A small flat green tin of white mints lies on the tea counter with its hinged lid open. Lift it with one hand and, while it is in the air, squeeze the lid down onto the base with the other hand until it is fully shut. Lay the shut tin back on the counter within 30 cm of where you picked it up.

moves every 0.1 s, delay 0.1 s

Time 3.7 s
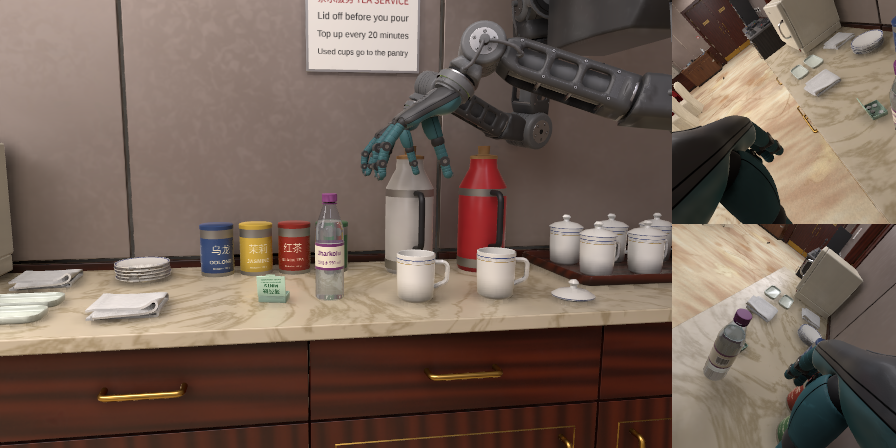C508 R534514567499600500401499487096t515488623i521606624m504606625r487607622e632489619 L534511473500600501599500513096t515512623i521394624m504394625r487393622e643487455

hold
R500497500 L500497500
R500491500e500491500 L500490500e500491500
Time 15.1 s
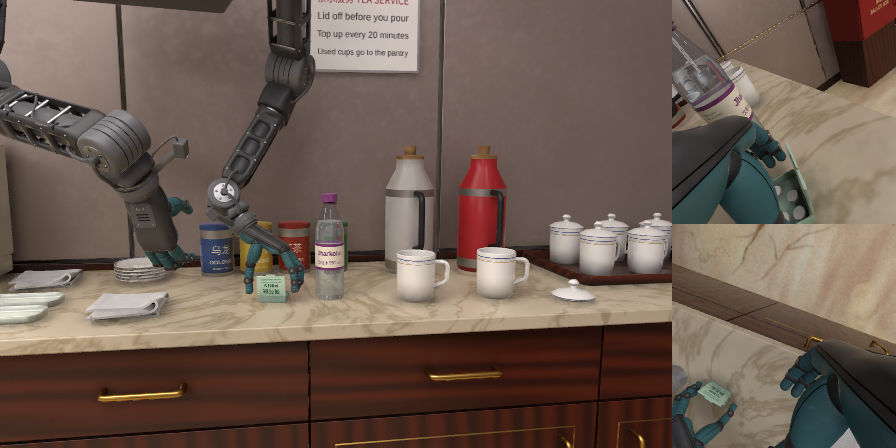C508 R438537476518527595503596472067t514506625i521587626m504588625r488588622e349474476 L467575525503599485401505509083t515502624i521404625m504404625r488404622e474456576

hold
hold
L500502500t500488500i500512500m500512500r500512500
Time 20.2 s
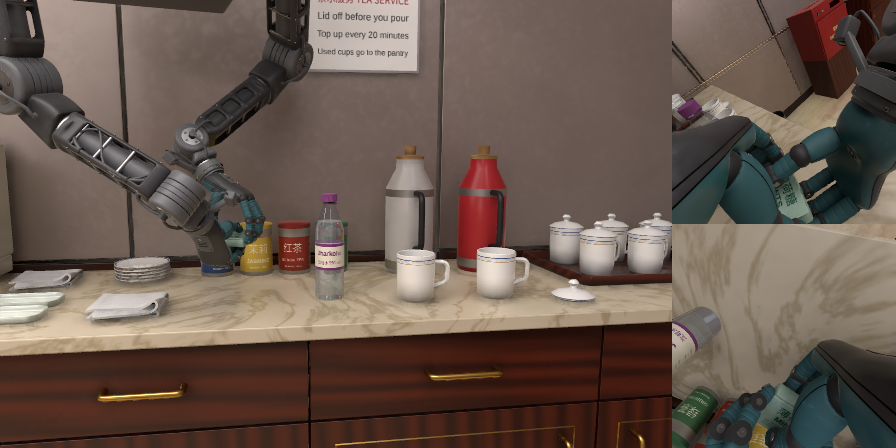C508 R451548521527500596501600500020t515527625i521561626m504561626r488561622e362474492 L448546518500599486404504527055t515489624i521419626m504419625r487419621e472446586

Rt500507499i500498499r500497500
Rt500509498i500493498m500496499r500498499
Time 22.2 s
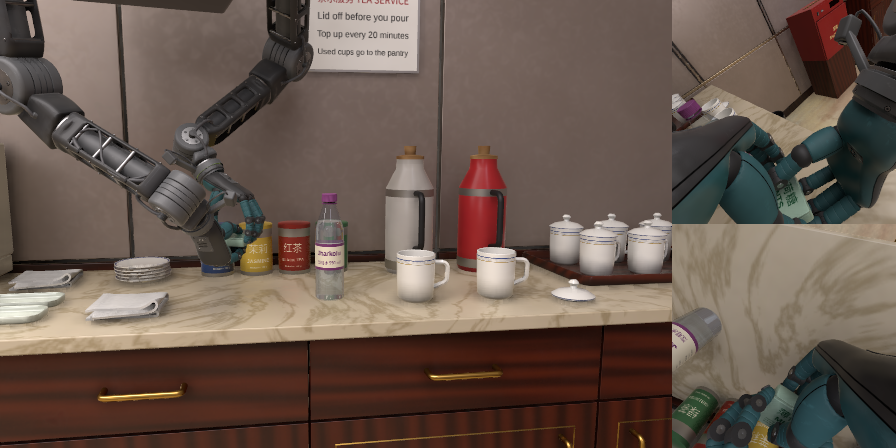C508 R451548520527500596501600500017t515530625i523561627m504561626r487561622e362474492 L448546518500599486404504527055t516488624i521419626m504419625r487419621e472445586

R493499475t500485500i500521498m501517499r500516500 L500503500
R490499466t500489500i498516499 L499515499
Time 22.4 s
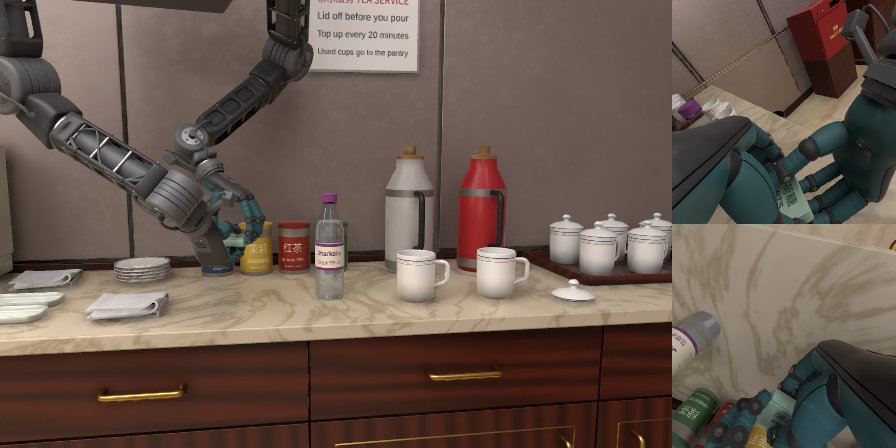C508 R450548516527500596501600500029t515524624i523568626m504566626r487567622e361474489 L448546519500599486404504527055t515488624i521419626m504419625r487419621e472446586

R489498461i498506499 L500528499
R488496458m499502500 L500534500
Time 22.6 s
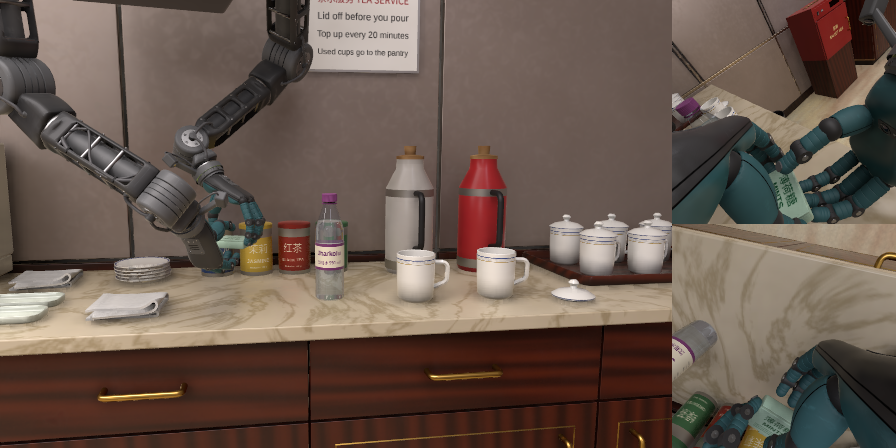C508 R449548511527500596501600500046t514517624i523579625m505576626r487576622e361474488 L448549519500599486404504527055t515489624i521419626m504419625r487419621e472447585

R488494458i500498500 L500535500
R489494462 L500533501
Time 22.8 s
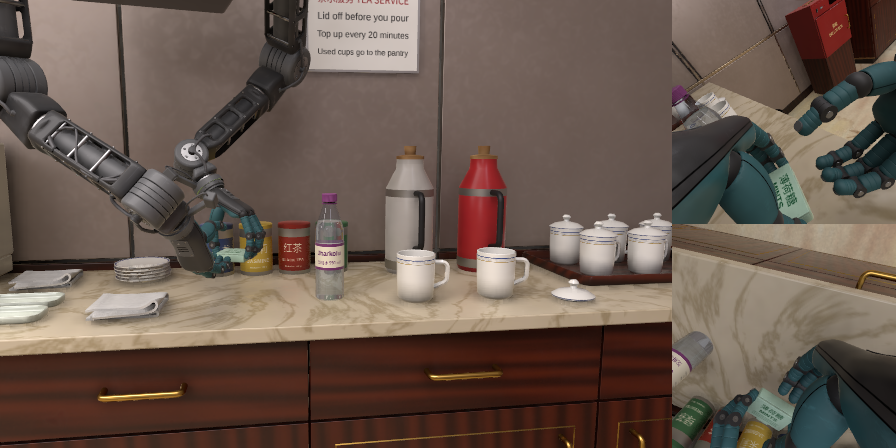C508 R446547502527500596500600500049t514515624i521579625m504578625r487578622e359474484 L448556518501599486404504527055t515488624i521419626m504419625r487419621e470450582

R490494467 L500530500
R493494474 L500525500
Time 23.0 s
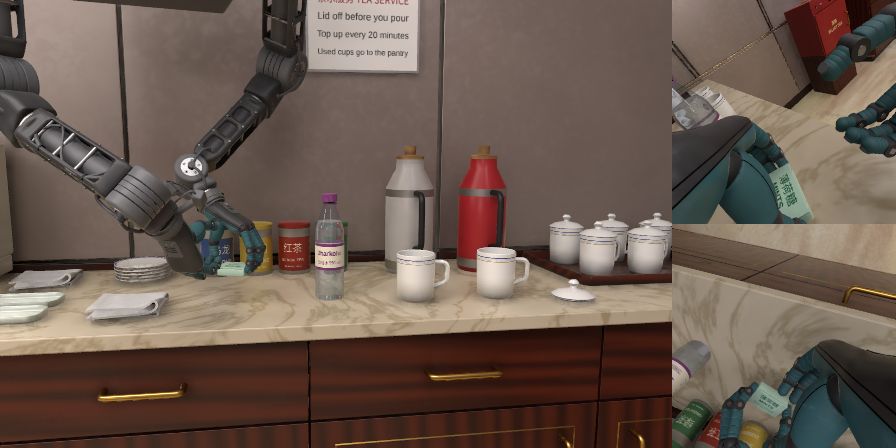C508 R444546494527500596500600500048t514515624i521578625m504578625r487578622e358474480 L448563518501599486404505527055t515488624i521419626m504419625r487419621e469453578

R494495480 L500522500
R497497488 L500519500t499477497i500514498m501506499
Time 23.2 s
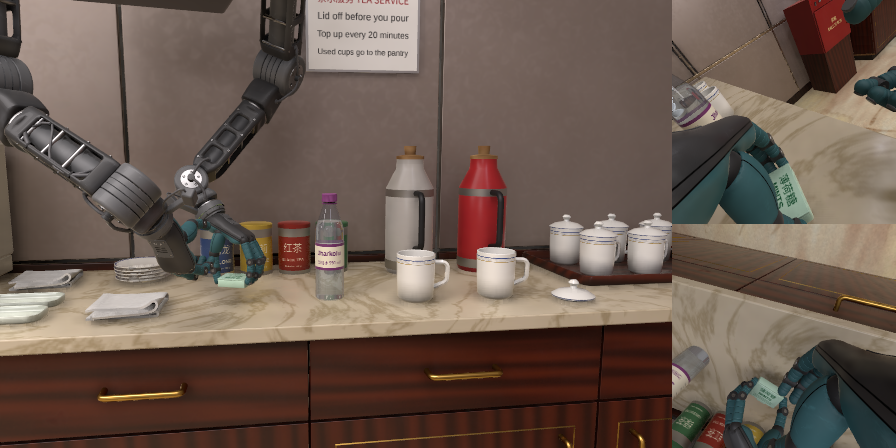C508 R442544488527500596501600500048t514515624i521578625m504578625r487578622e357474478 L448569518501599486404504527055t515488624i521419626m504419625r487419621e468456575

L500516501
L500513501
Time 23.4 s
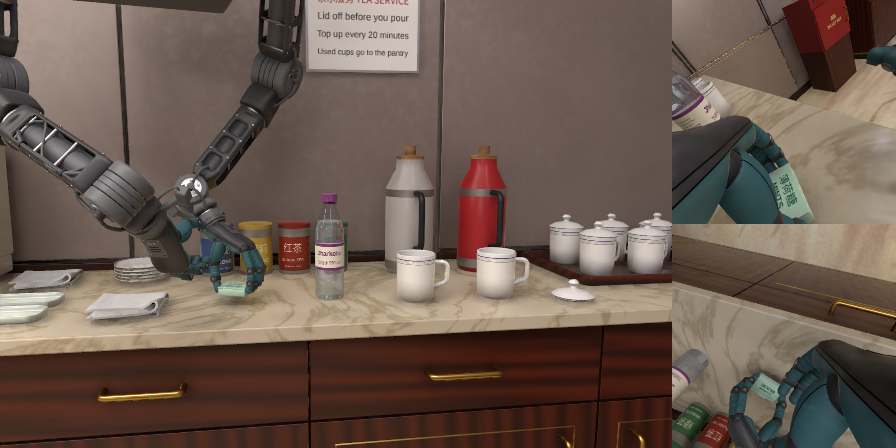C508 R441544485527500596501600500048t514515624i521578625m504578625r487578622e356474476 L448573518501599486404505527055t515488624i521419626m504419625r487419621e467458572

L500510500
L500506500
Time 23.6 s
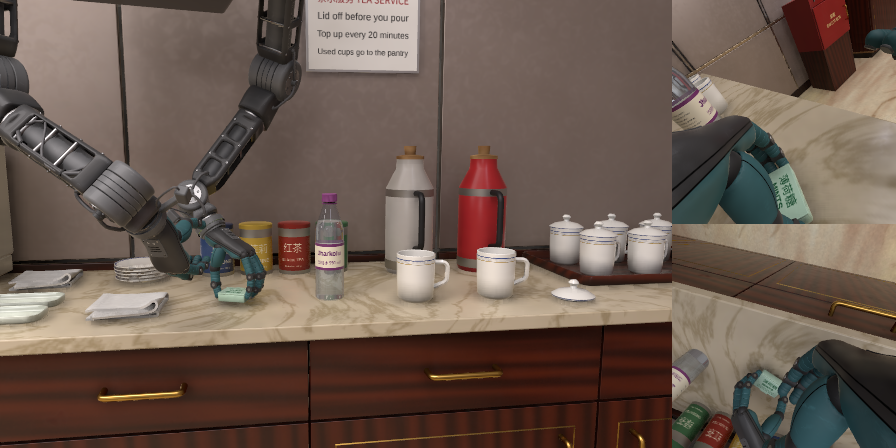C508 R441543485527500596501600500048t514515624i521578625m504578625r487578622e357474476 L448576519501599486404504527055t514489624i521420625m504419625r487419621e466460570

hold
L500500500t502477496
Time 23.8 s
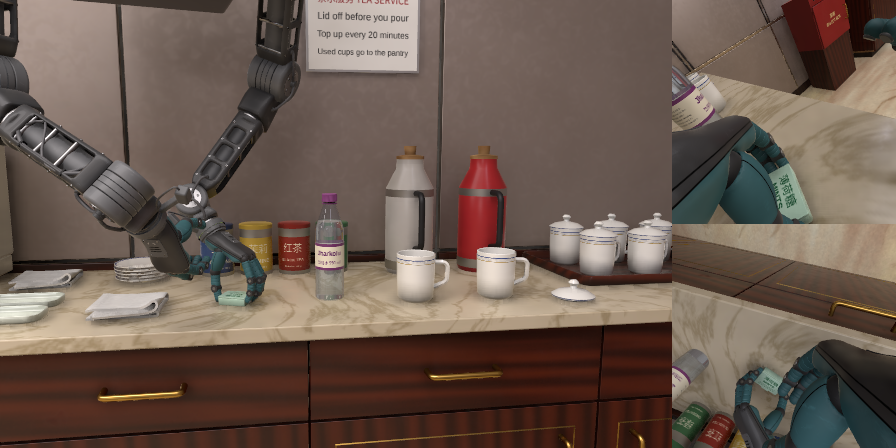C508 R441543485527500596501600500048t514515624i521578625m504578625r487578622e357474476 L448577519501599486404504527055t514489624i521420625m504419625r487419621e466460568

hold
hold
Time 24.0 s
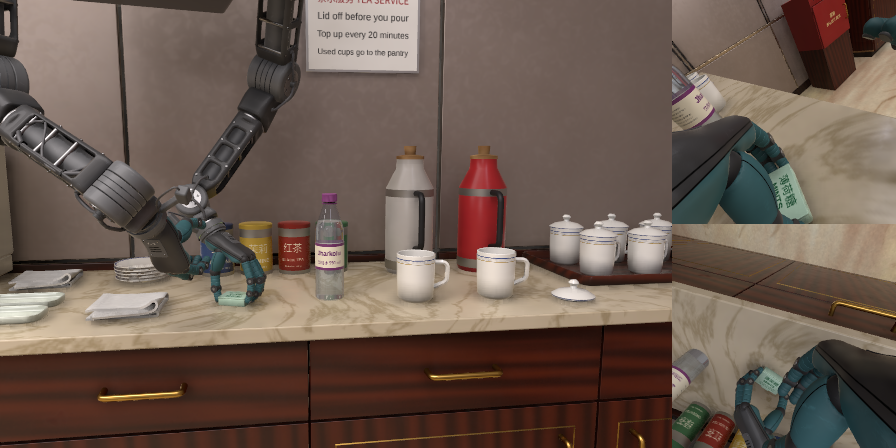C508 R441543485527500596501600500048t514515624i521578625m504578625r487578622e357474476 L448577519500599486404504527055t514489624i521419625m504419625r487419621e466460568

L500501500
L500503500
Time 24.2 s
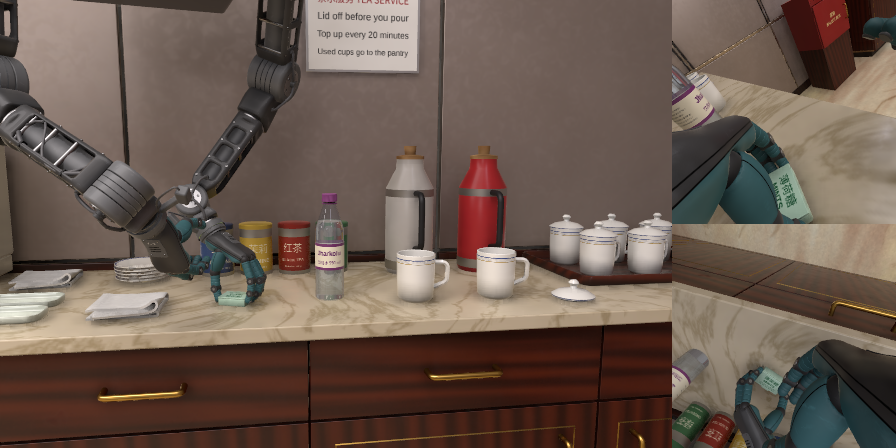C508 R441543485527500596501600500048t514515624i521578625m504578625r487578622e357474476 L448577519500599486404504527055t514489624i521419625m504419625r487419621e466460568

L500504500
L500499500
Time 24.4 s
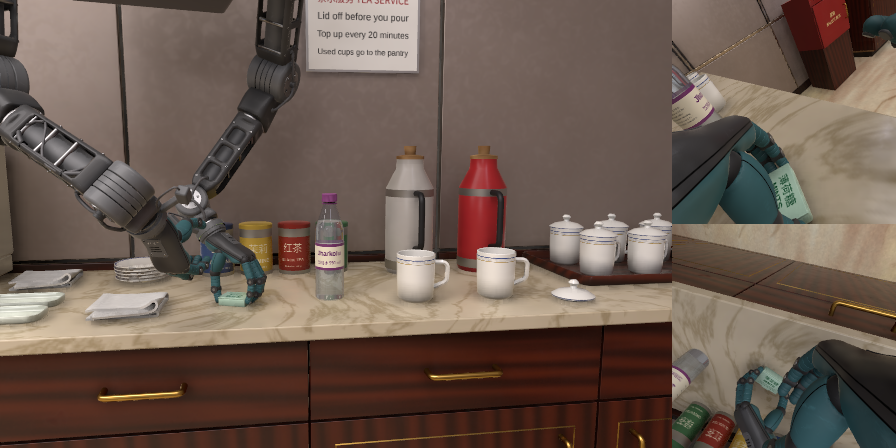C508 R441543485527500596501600500048t514515624i521578625m504578625r487578622e357474476 L448578519501599486404504527055t514489624i521419625m504419625r487419621e465460568

hold
Lt502477497
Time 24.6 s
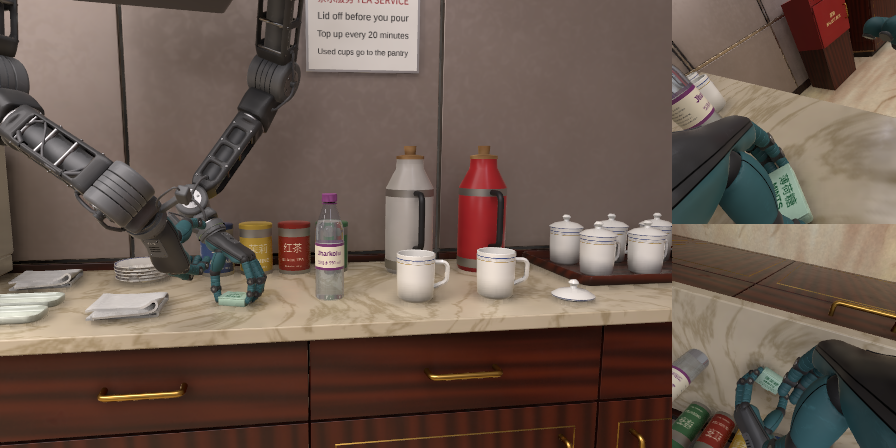C508 R441544485527500596501600500048t514515624i521578625m504578625r487578622e357474476 L448577519500599486404504527055t514489624i521419625m505419625r487419621e466460568

hold
hold
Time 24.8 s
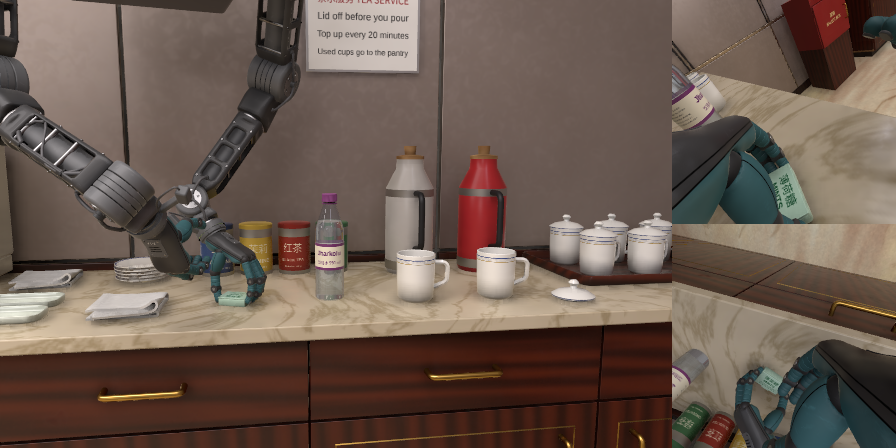C508 R441543485527500596501600500048t514515624i521578625m504578625r487578622e357474476 L448577519500599486404504527055t515489624i521419625m505419625r487419621e466460568

hold
Lt501486499i500508499m500503500r500501500
L500499500t500498500i500501500m500501500r500501500
L500498500t500502500i500498500m500498500r500498500
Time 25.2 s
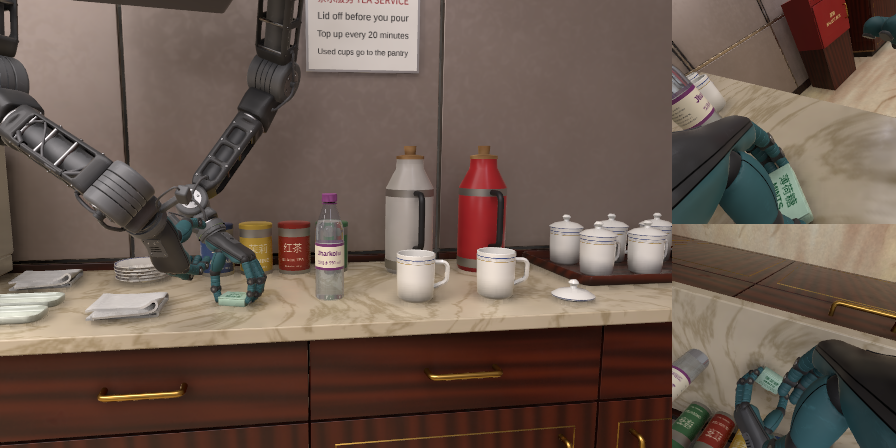C508 R441543485527500596501600500048t514515624i521578625m504578625r487578622e357474476 L448577519500599486404504527055t515489624i521419625m504419625r487419621e466460568

L500496500t500503500i500496500m500496500r500496500
L500490500t500507500i500492500m500492500r500491500
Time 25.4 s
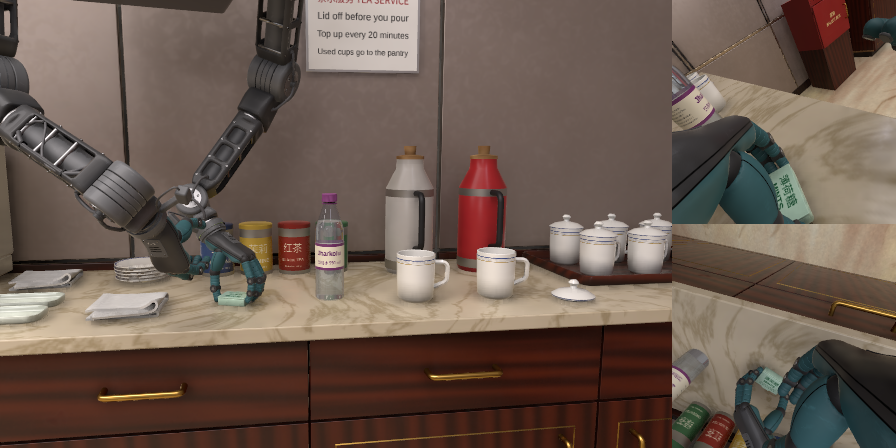C508 R441543485527500596501600500048t514515624i521578625m504578625r487578622e357474476 L448577519500599486404504527058t515491624i521418625m504418625r487419621e466460569

L500482500t500513500i500486500m500487500r500486500
R500500501 L500475501t500510500i500489500
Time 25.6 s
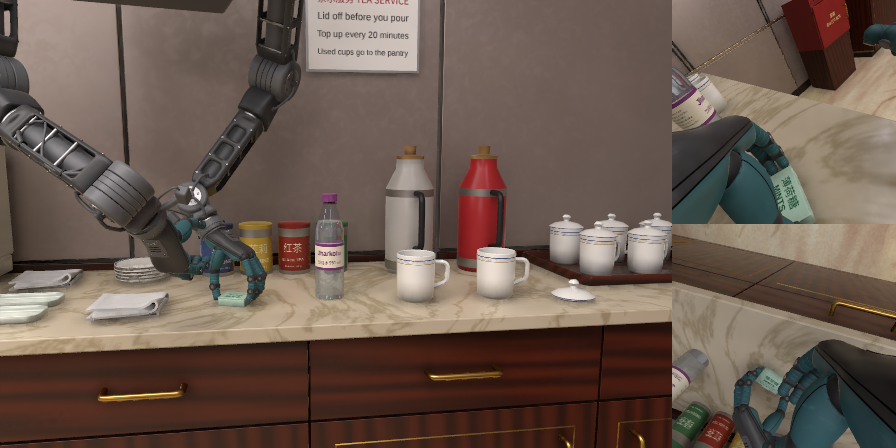C508 R441543485527500596501600500048t514515624i521578625m504578625r487578622e357474476 L448575518500599486404504527064t515493624i521415625m504415625r487415621e466459570

L500471500t500505500
L500468500
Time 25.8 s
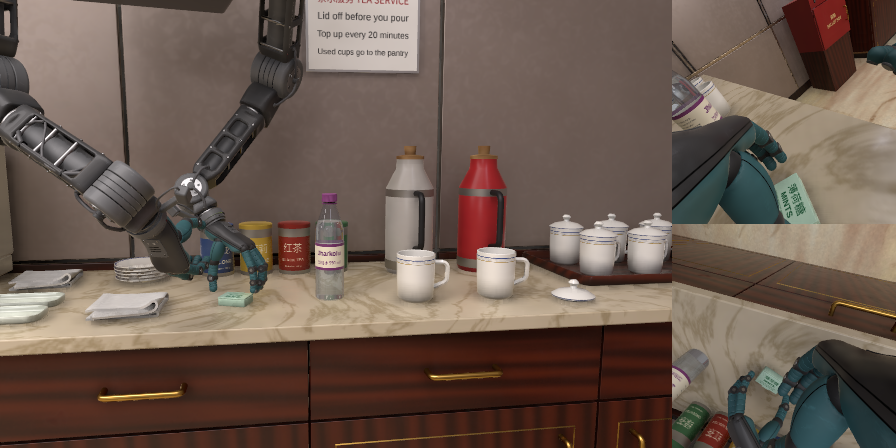C508 R441543485527500596501600500048t514515624i521578625m504578625r487578622e357474476 L448570519500599486404504527082t515502624i521405626m504406625r487405621e467457574

L501465500
L500468500
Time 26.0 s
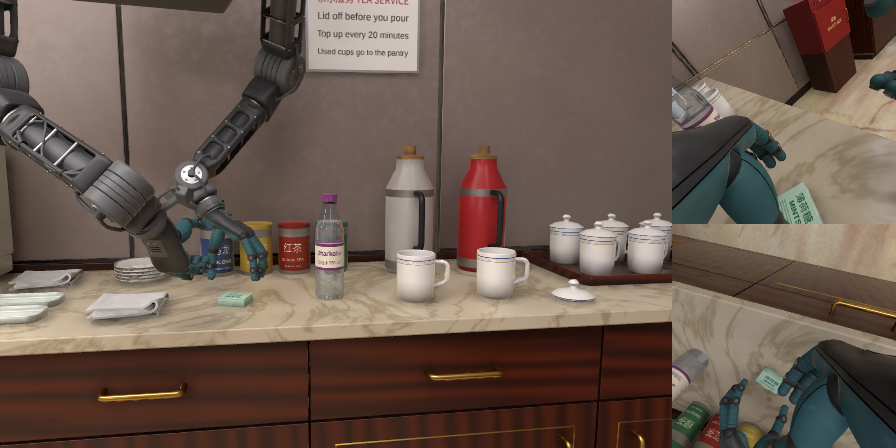C508 R441544485527500596501600500048t514515624i521578625m504578625r487578622e357474476 L448564519500599486404504527084t515503624i521404625m504404625r487404621e468454578

L500473500
L500485500
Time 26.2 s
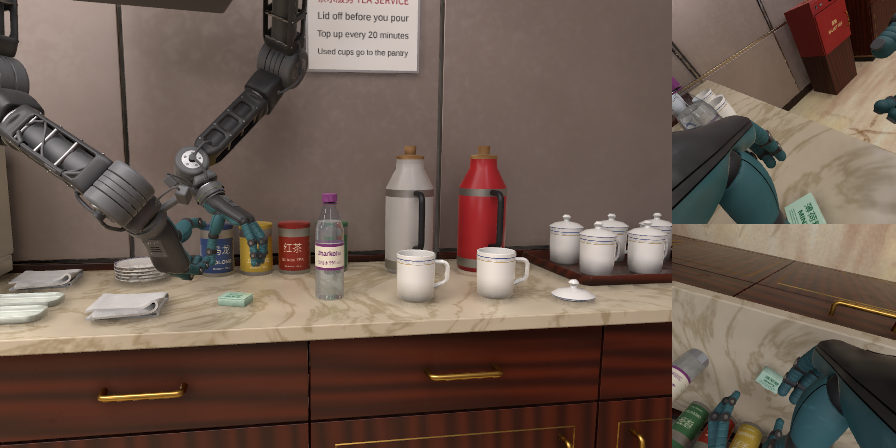C508 R441543485527500596501600500048t514515624i521578625m504578625r487578622e357474476 L448556519500599486404504527084t515503624i521404625m504404625r487404621e470450582

L500495500
hold
